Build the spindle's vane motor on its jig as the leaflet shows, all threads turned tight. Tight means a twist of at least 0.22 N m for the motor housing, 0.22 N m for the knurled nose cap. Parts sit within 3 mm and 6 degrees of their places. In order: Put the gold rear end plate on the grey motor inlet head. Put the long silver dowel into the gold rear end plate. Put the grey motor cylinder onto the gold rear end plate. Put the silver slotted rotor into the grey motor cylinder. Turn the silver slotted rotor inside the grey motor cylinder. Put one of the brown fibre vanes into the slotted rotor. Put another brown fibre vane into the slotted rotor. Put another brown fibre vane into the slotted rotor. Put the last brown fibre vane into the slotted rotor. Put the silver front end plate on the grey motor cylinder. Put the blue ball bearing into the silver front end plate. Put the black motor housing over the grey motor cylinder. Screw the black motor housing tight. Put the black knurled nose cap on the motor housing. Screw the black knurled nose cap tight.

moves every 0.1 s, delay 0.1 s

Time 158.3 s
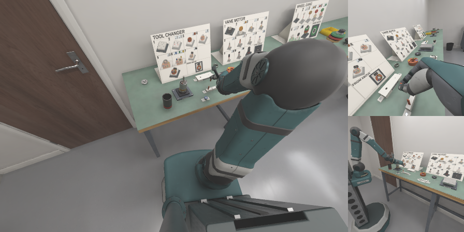C558 R557618399458563565584500554000t515537625i517550625m507545563e542526283

R451475492500489500500
R449480492500489500500
R447486492500488501500
R447493492500488501500
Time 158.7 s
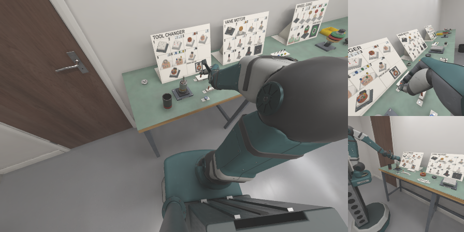C558 R540609396450563559576499564000t515537625i517550625m506545563e540525274

R455507493500490500500
R467520495500492500500
R481524498
R491520499
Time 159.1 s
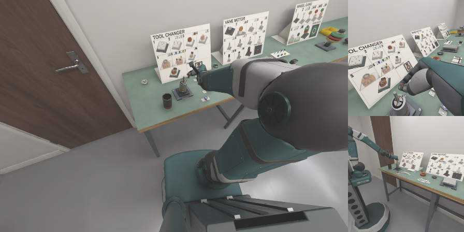C558 R522612393442563552566500575000t515537625i517550625m506545563e539526276

R497511499
R499504500
hold
hold
